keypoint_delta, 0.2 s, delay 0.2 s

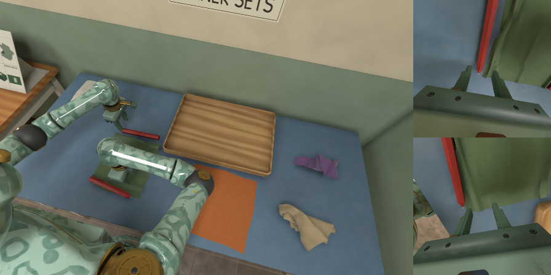R -259 787 306, 1 100 2, 24 -2 97, 45. L -343 790 559, 2 100 1, -24 1 -97, 45. Base. Camera 874, 4 85 53, 100 -5 0

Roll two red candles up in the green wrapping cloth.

R487503459499500498499501498 L501500503499500499499500499 B500500500
